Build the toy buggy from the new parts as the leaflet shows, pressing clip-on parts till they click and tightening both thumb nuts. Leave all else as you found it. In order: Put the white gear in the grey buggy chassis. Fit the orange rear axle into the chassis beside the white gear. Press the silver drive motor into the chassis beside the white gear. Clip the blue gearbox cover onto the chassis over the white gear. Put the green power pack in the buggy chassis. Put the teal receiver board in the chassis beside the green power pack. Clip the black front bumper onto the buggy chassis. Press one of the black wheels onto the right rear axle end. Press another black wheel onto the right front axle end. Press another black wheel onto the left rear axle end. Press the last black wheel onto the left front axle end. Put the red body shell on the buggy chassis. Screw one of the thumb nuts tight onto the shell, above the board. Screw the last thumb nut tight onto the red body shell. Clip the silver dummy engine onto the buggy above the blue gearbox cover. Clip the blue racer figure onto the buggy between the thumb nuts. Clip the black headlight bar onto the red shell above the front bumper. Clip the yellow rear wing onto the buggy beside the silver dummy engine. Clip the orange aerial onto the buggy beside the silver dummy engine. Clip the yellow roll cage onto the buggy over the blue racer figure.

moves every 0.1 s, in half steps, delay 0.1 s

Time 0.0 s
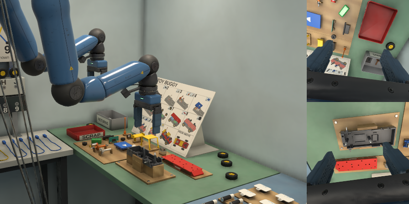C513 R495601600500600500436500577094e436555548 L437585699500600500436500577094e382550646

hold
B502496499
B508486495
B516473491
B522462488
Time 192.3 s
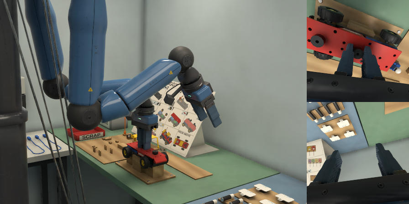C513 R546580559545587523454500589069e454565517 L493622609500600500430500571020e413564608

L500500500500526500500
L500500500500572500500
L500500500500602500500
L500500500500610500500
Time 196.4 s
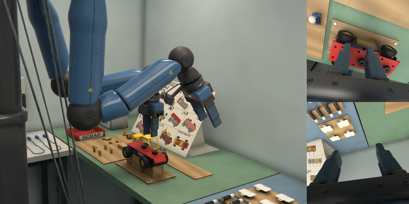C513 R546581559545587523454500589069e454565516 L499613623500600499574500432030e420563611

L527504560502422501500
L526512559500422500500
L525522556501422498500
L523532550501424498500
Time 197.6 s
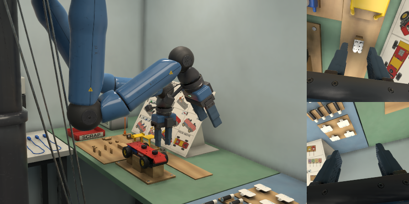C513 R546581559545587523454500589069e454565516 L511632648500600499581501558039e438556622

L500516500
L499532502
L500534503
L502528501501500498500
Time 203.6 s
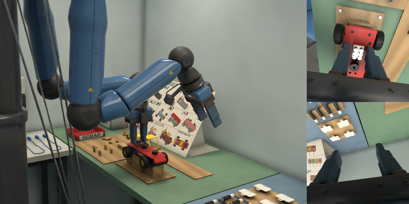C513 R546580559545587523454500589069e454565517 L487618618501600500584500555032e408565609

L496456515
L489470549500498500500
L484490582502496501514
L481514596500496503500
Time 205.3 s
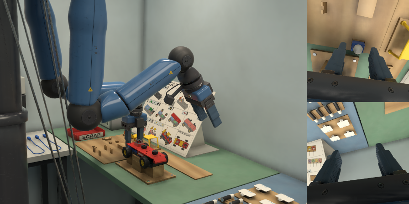C513 R546580559545587523454500589069e454565516 L481633647500600500581500558046e410564613

L500522500
L500520500
L500512500
hold
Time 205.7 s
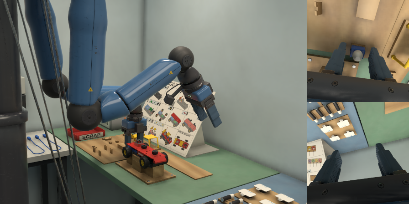C513 R546580559545587523454500589069e454565517 L482639647500600500581500558046e411564613

hold
L500498500500500500460
L500500500500500500460
L500500500500500500460
hold
L500498500500500500460
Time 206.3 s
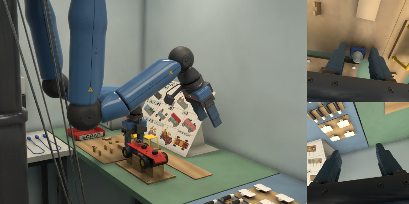C513 R546580559545587523454500589069e454565516 L482639647500600500581500558043e411564613

L500498500500500500471
hold
hold
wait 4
L500482500
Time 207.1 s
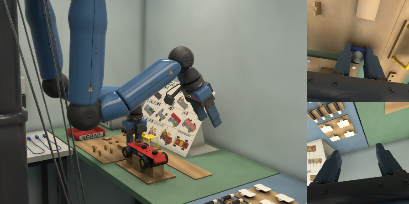C513 R546580559545587523454500589069e454565516 L482639647500600500581500558027e411564613

L500462497
L504446488
L509434474
L515424456500502500500
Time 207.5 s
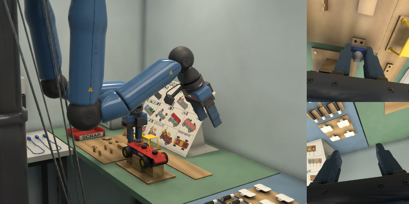C513 R546580559545587523454500589069e454565517 L482630646500600500581500558027e410564613

L520420443
L527430427
L530446415
L533468405
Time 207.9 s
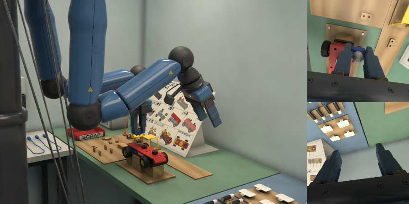C513 R546580559545587523454500589069e454565516 L487614632500600501582499558027e410564611

L537484400
L537496400497502500500
L532502407
L525516434
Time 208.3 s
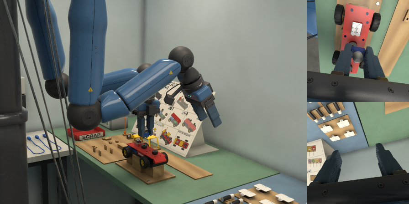C513 R546581559545587523455500589069e454565517 L495610610500600501582500557027e415564609

L513528465
L505528486
L501522496
L498512499
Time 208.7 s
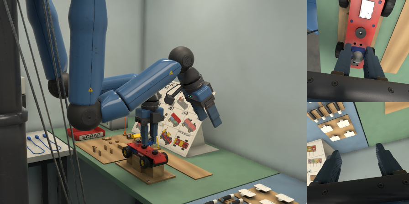C513 R546581559545587523454500589069e454565517 L497616603500600500582500557027e418563607

L500504500
hold
hold
hold
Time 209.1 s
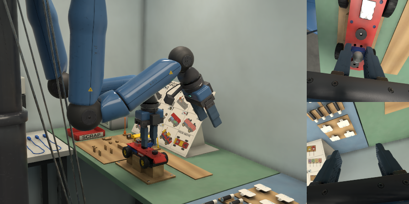C513 R546580559545587523454500589069e454565517 L497617603500600500582500557027e417563607

L499504502500502500500
L499508502
L499510502500502500500
L500510500
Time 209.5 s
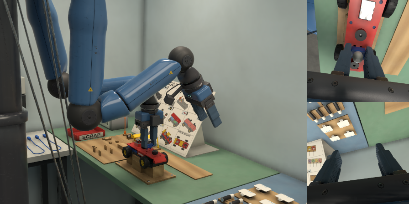C513 R546580559545587523454500589069e454565516 L497618603500600500583500556027e417563607

L500510500
L500510500
L500512500
L500512500
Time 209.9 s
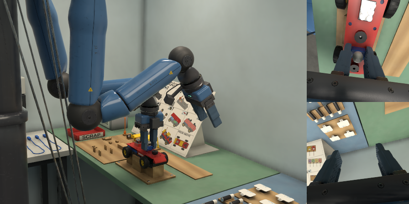C513 R546581559545587523454500589069e454565516 L497621603500600500583500556027e417563607

L500510500
L500512500
L502500501
hold
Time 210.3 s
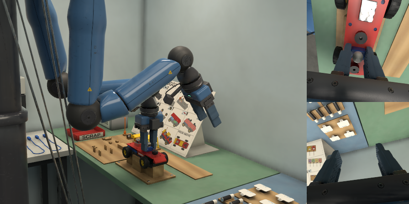C513 R546580559545586523454500589069e454565516 L497621603500600500583500556027e417563607

hold
L500500500
hold
hold
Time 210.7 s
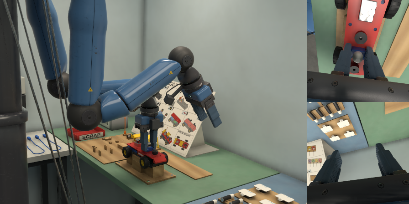C513 R546580559545587523454500589069e454565516 L497621603500600500583500556027e417563607

L500500500500502500511
hold
hold
hold
hold
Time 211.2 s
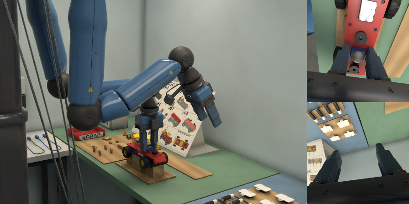C513 R546580559545587523454500589069e454565517 L497621603500600500583500555038e417563607

hold
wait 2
L500482500
L500466500
L500460500
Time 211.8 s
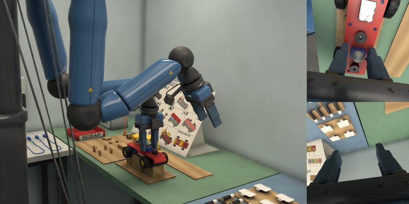C513 R546580559545587523454500589069e454565517 L497620603500600500583500555038e417563607

L499458502
L495462516
L491472536
L485494564
